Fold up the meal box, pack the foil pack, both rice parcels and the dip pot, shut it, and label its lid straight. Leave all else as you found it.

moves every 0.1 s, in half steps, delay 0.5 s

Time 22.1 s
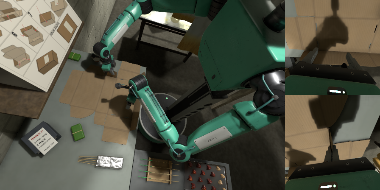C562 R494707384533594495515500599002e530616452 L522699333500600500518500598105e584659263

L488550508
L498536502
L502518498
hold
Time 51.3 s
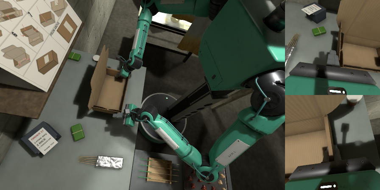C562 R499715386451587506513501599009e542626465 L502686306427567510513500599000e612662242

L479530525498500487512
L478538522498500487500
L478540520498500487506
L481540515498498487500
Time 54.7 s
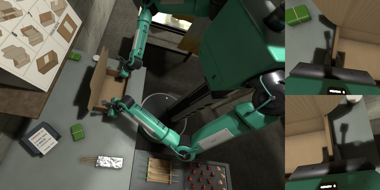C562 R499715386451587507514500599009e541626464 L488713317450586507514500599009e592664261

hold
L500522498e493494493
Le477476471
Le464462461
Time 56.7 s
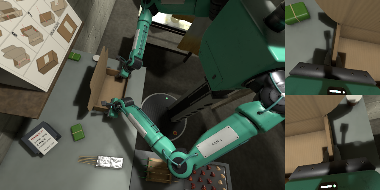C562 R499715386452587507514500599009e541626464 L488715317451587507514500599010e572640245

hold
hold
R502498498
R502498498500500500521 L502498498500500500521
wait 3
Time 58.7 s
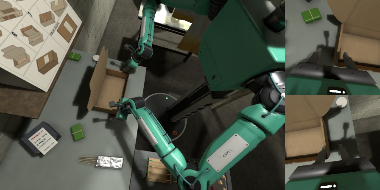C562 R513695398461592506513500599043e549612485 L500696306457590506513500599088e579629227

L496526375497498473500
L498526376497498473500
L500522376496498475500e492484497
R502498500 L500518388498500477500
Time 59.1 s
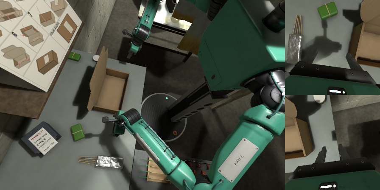C562 R519689421481598502514500599043e562600499 L501696281474597503511500599097e583621219

L500510433499500486500
hold
hold
hold
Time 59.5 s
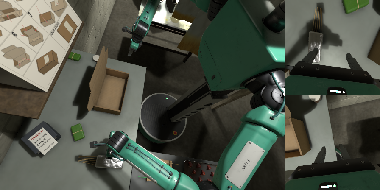C562 R518690421482598502514500599046e562600499 L500702258491600501510500599097e585618216

hold
hold
hold
L502498502
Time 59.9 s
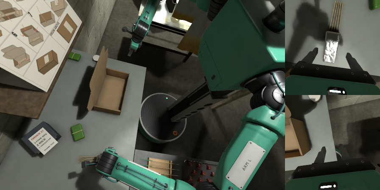C562 R518690421481598502514500599046e562600499 L500704246500600500510500599097e583617217

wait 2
L502502498500500500492
L503522492
L504542489500502500500
L504546491
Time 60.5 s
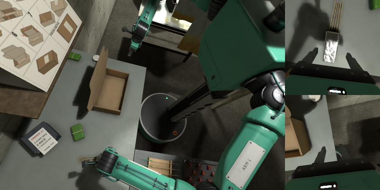C562 R518690421481598502514500599046e562600499 L500704246500600500510500599097e583617217

L503538496
L502532498
L502530500
L502518500
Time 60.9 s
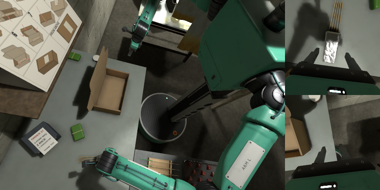C562 R518690422481598502514500599046e562600499 L500707245500600500510500599089e583619218

hold
hold
L502498500500502500469
hold
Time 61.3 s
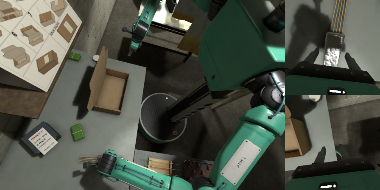C562 R518690421481598502514500599046e562600499 L500716244500600500511500599089e582623221

hold
hold
L502494500500500502495
L502472500
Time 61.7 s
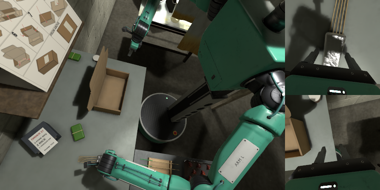C562 R518690421481598502514500599046e562600499 L500717244500600500512500599084e582624221

L502446498
L500432500e499468484
L502434500
L502458502
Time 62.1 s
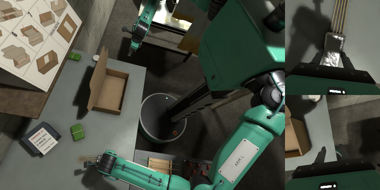C562 R518690421481598502514500599046e562600499 L500717244500600500512500599060e582624221

hold
hold
hold
L502496500
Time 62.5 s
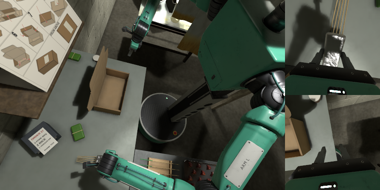C562 R518690421481598502514500599046e562600499 L500705244499600500512500599060e584618217

L502494500
Re498506500 Le496504501
Re500512502 Le496510497
R502496500e502516502 Le499516496
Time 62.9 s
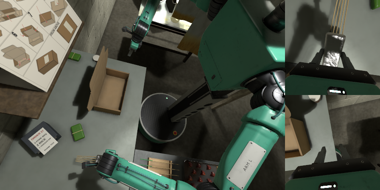C562 R518690421481598502514500599046e562600499 L500704244500600500512500599060e584617216

Re501518504 L502494500e499518496
Re501520504 Le499520496
Re501524504 L504496501500498498500e499522494
Re501526504 Le499524494
Re503528505 L500496500500500500500e499526494
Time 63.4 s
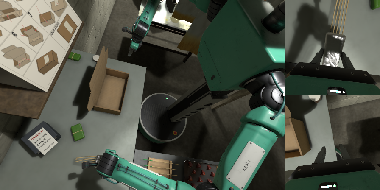C562 R518690421481598502514500599046e563602500 L500704244499600500512500599060e584619215

Re503528505 Le499526494
Re502530502 L502496500e499526496
Re502528502 Le501526496
R502500502e500526502 Le498524498
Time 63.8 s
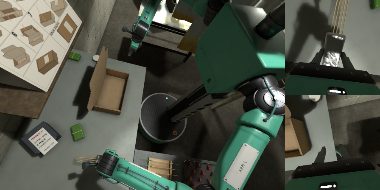C562 R519690421481598502514500599046e564607501 L500703244500600500511500599060e585623214

Re500524502 L502498500e496522497
Re498520500 Le496518499
Re498516500 Le498516500
hold
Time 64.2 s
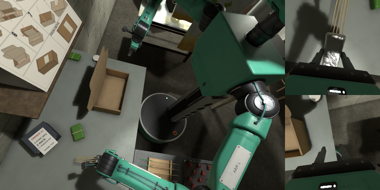C562 R518689421481598502514500599046e565613503 L500703244500600500512500599060e586629212

R502500500 L502498500
hold
hold
hold
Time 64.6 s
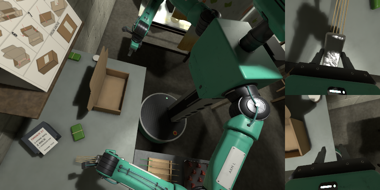C562 R518689422481598502514500599046e566617503 L500703244500600500512500599060e586632211

L499478518500534500500
L495458538500568500500
L493452550500582500500
L495462552498582500500
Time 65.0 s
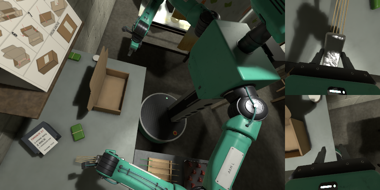C562 R518690422481598502514500599046e566617503 L500703244500600500512500599060e586633211

L494474556498584500500
L491484559500584500500
L490490565500582500500e461494525
L492492566500580500500
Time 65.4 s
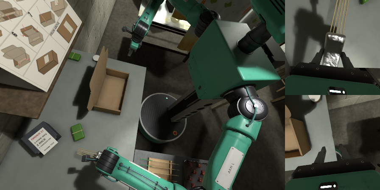C562 R518690422481598502514500599046e566617503 L499698249500600500543500590060e584631212

L492492568500578500500
L493492572500572500500
L498494587500552500500
L504494602500530500500
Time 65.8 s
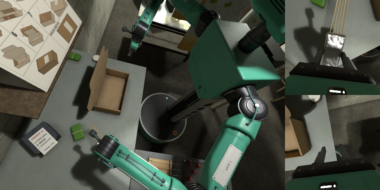C562 R518690422481598502514500599046e566617503 L497694263500600500591500542060e577629216

L508496615500514500500e447506555
L510496624e446506561
L510496626e444510571
L510498626e448512576
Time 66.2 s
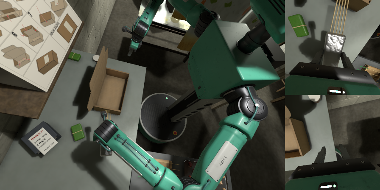C562 R518690422481598502514500599046e566617503 L495693277500600500600500495060e569630223

L510498624
L512498624
L511502618
L509512605
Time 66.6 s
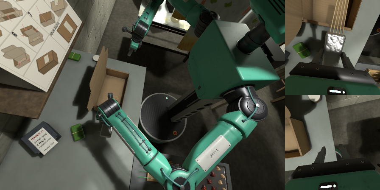C562 R518690422481598502514500599046e566617503 L496692302500600500599500486060e558632235

L507534572
L505558538e495528538
L504576511e504534521
R503498496 L502578498e508536514
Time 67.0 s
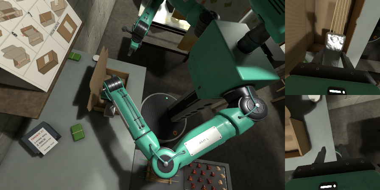C562 R518690422481598502514500599046e566617503 L498692329500600500599500486060e548634253

L502548498
L502514500
hold
hold
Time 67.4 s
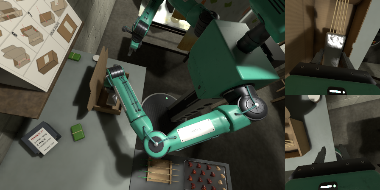C562 R518690422481598502514500599046e566617503 L499702343501600500599499486060e546640263

hold
hold
L503496496
hold
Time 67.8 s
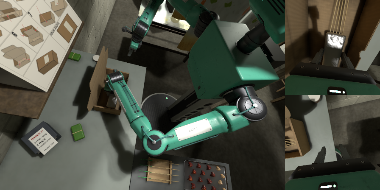C562 R518690422481598502514500599046e566617503 L499711343500600500599500486060e547643264

L503496496
hold
hold
hold
L502508498
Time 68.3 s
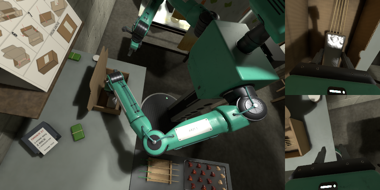C562 R518690422481598502514500599046e566618503 L499711343500600500599500486060e547643263

L502518498
L502522498
L502520498500500502511
L502512498
L502504498
L502500498
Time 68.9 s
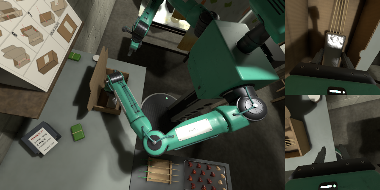C562 R518690422481598502514500599046e566618503 L499713342500600500599500486060e547645264

hold
hold
L502494498
L502466498
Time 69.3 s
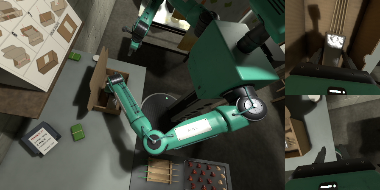C562 R518690422481598502514500599046e566617503 L499716343500600500599500486071e548646264

L502438498
L502424500
L502422500
L502422498e489460494
L500428490502498498504e492462488
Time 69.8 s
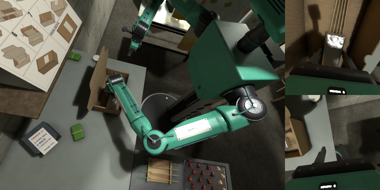C562 R518690422481598502514500599046e566618503 L499716343500600500599500486071e548645264

L492454444508492499500e516480446
L485482394516484501505e541500408
L480494364520478502500e558506391
L480496362520476502504e565506398
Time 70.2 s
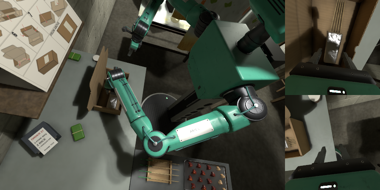C562 R518690422481598502514500599046e566617503 L499700343499600500599501486071e546637261

L481496369520478500500e565504410
L479496370520478502504
L477496370520478502500
L474496371518478501503
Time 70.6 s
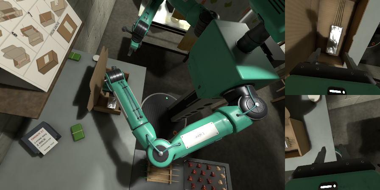C562 R518690422482598502514500599046e566617503 L497692328499600507600501494080e553635244

L460502393520478502500
L441510424520478504500
L410520469519476506500
L385528506519476507500e441520567
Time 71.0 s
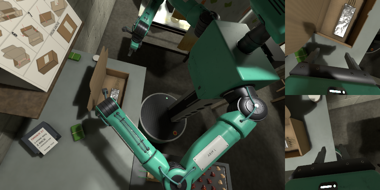C562 R518690422481598502514500599046e566617503 L491691296495597524599502513088e568636226

L371534528519476507500e424518592
L375530528517478509500
L423518521509486506500
L474504509
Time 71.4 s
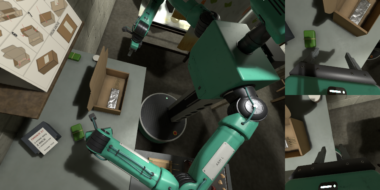C562 R519690421481598502514500599046e566617503 L481693279490593535596500528091e571639224

hold
hold
hold
hold
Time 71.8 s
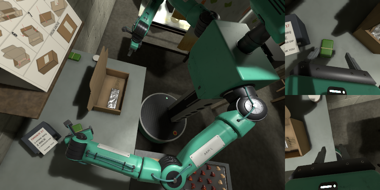C562 R518690422482598502514500599046e566617503 L454700284479587545590499543091e557642242

L502500502
L503498505
L504498503
hold
